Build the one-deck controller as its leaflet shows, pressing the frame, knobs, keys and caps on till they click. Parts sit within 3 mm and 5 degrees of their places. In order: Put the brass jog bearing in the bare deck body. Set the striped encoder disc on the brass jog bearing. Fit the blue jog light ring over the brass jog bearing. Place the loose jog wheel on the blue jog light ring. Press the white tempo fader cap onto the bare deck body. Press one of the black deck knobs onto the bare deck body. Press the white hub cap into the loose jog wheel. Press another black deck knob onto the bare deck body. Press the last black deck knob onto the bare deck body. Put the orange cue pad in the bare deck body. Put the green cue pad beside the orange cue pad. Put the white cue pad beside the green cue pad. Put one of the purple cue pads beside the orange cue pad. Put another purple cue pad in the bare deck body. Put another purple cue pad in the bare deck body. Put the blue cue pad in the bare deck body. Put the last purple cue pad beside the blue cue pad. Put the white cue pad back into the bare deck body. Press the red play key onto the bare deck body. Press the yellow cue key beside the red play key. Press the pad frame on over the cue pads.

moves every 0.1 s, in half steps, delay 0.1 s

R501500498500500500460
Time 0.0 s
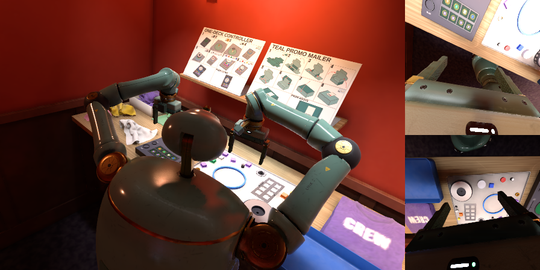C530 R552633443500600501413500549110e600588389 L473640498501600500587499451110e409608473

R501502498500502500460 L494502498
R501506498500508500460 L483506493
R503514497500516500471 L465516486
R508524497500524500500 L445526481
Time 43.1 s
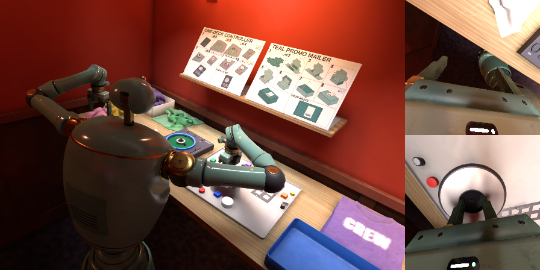C530 R547689491501600500570500571038e573638420 L378663560500600500591500459110e321633524

R433486588
R432486587
R433486588502500501500
R433486588
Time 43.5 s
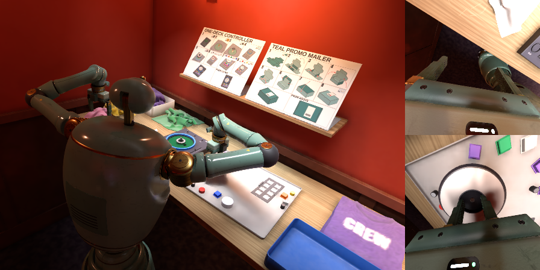C530 R533687509501600500570500571038e572630445 L378663560500600500591500459110e320633524

R433486588
R433486588
R433486588
R433486590
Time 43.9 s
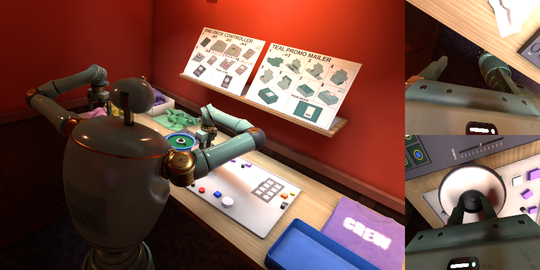C530 R518684527501600500570500571038e563626467 L378663560500600500591500459110e320633524

R433486590
R433486590
R433486590
R433488588
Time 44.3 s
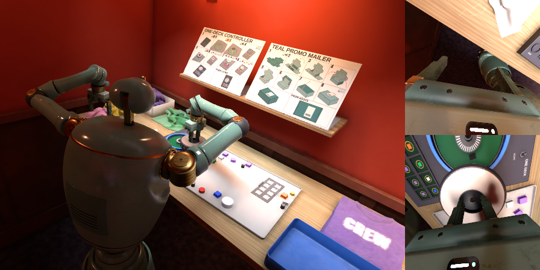C530 R504682546500600499570500571038e549625486 L378663560500600500591500459110e320633524

R434488586
R442492578
R450496566
R467506545
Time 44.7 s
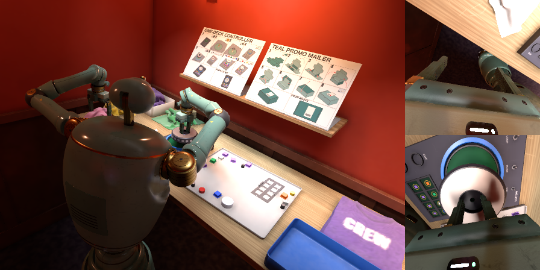C530 R491680563500600499570500571038e530625500 L378663560500600500591500459110e320633524

R483514526
R496516511
R500512504
R500508500
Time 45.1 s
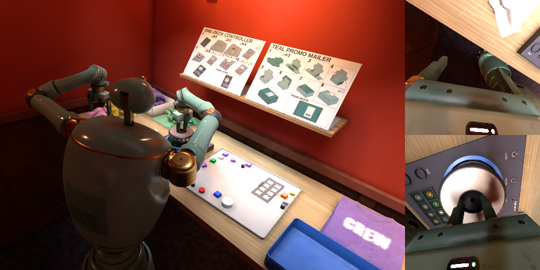C530 R487683568500600500570500571038e522627504 L378663560500600500591500459110e320633524

hold
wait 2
R500498500
hold
R501504498
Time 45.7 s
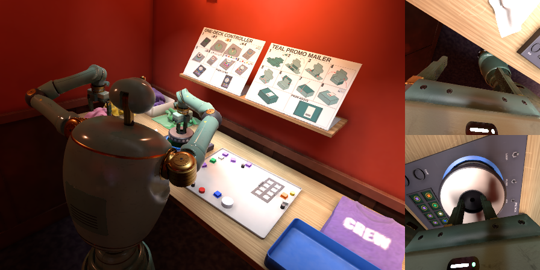C530 R487684568500600500570500571038e522628504 L378663560500600500591500459110e320633524

R501510498
R501516498
R500520500
R501522498
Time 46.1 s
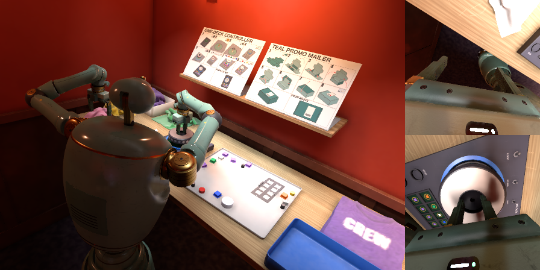C530 R487687568500600500570500571037e523629504 L378663560500600500591500459110e320633524

R501522498
R501518498
R498514499
R498508499
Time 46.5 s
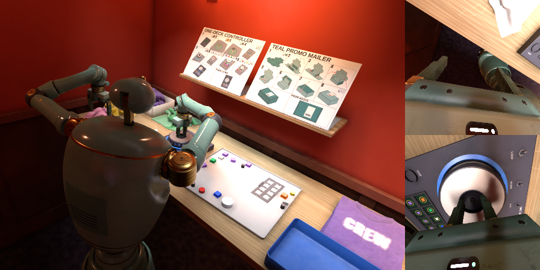C530 R488692568500600500570500571037e523632505 L378663560500600500591500459110e320633524

hold
R501502498
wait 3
R501502498500500500490
R501502498500500500490
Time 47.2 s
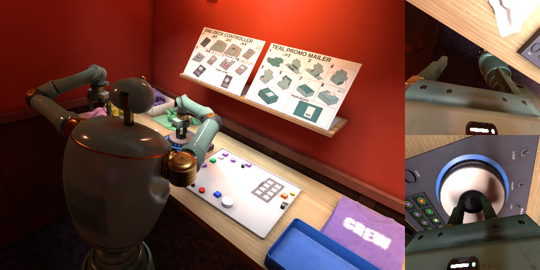C530 R488693568500600501570499571037e523633505 L378663560500600500591500459110e320633524

R500502500500500500494
hold
hold
hold
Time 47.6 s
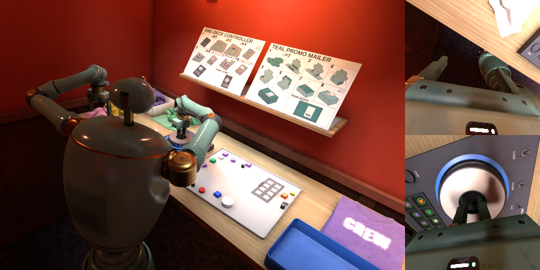C530 R487693568500600500570499571023e523633505 L378663560500600500591500459110e320633524

R501494498
R501488496
R513474488500498500500
R528464477500494500500
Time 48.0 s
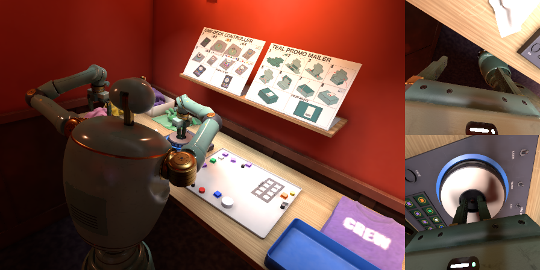C530 R488692568500600501570499572023e523632504 L378663560500600500591500459110e320633524

R555470459500492500500
R575482441500492500497
R586494433498492499497
R589498432498492499497
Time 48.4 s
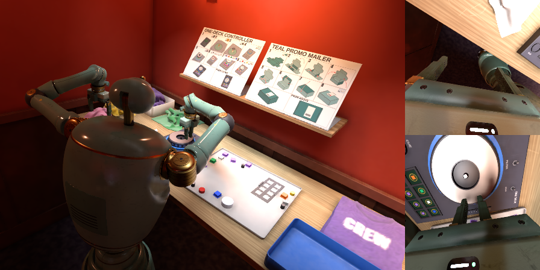C530 R500686558500600501566499575023e536628497 L378663560500600500591500459110e320633524

R587502431498492499500
R587504431498490499500
R586506433497490501500
R586508433497492501500
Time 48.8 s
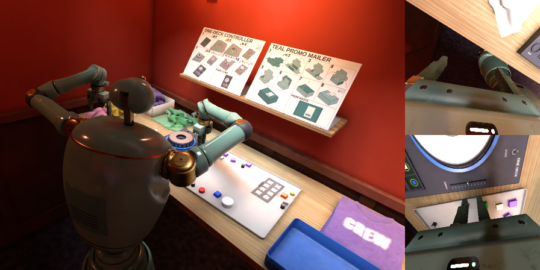C530 R519687544501600501561499580020e553626483 L378663560500600500591500459110e320633524

R586506433498492499500
R587506431498492499500
R587506431498492499500
R586506433498492499500
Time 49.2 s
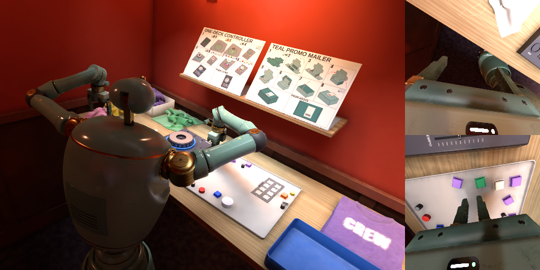C530 R537688530500600501556499583020e564627466 L378663560500600500591500459110e320633524

R586506433498492499500
R586506433498492499500
R586506433500492500500
R586506433500494500500
